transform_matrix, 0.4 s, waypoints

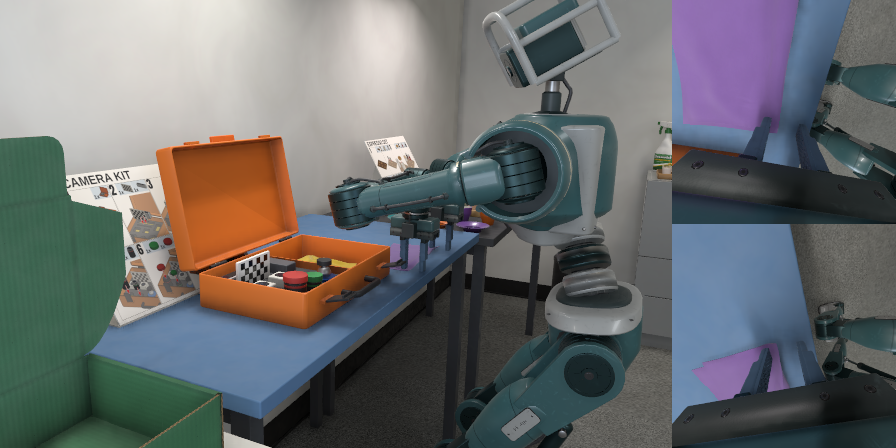R 325 -275 16, 0 -1 -100, -100 5 0, 36. L 324 -51 15, 0 -1 -100, -100 5 0, 36. Base. Camera -136 1273 417, 44 -87 -21, -89 -46 1
right matrix: -0.053 -0.999 0.001 0.325 -0.998 0.053 -0.012 -0.275 0.012 -0.001 -1.000 0.016; gripper: 0.036
left matrix: -0.054 -0.999 0.000 0.324 -0.999 0.054 -0.006 -0.051 0.006 0.000 -1.000 0.015; gripper: 0.036
base: 0.000 0.000 0.000

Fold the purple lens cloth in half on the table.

right matrix: -0.053 -0.999 0.000 0.324 -0.999 0.053 -0.012 -0.274 0.012 -0.001 -1.000 0.020
left matrix: -0.055 -0.998 -0.007 0.315 -0.998 0.055 -0.006 -0.051 0.006 0.006 -1.000 0.017
